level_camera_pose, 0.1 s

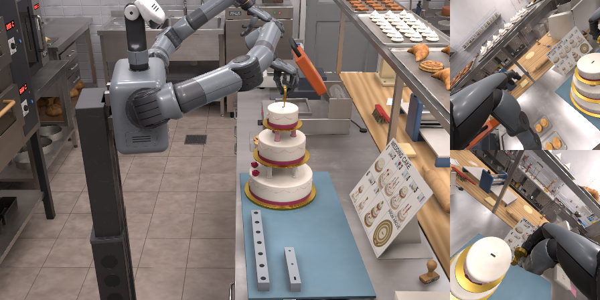R 212 660 1804, 1 100 -1, 100 -1 0, 3, tips 17 36 123, 24 56 125, 6 56 124, -13 42 56. L 148 548 2156, 0 100 0, -99 0 16, 96, tips 17 37 106, 32 -130 106, 6 -131 107, -20 -130 104. Base. Camera 1138, -1 45 89, 100 2 0
R553665701501600499600499500003t500500500i500500500m500500500r500500500 L537637789500600500401500516096t500500500i500500500m500500500r500500500 B500500500

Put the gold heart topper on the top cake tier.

R553664711502600500600498500000t502515495i499492497m500492496r500499500
